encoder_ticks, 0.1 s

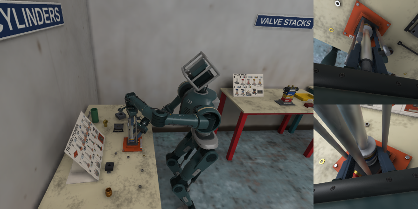R joints 23 24 -44 106 -150 46 4, 507 -5 63, 61 61 -51, 71 -71 0, 48. L joints 99 9 -93 70 99 -91 -103, 518 7 214, -1 0 -100, 28 -96 0, 25. Torso joints 392. Base. Camera 484 1091 967, -12 -87 -48, -99 10 5
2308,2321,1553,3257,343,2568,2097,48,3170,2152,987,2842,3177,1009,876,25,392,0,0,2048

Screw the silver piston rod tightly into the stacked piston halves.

2310,2318,1550,3248,348,2573,2097,39,3167,2154,991,2843,3175,1013,847,0,392,0,0,2048
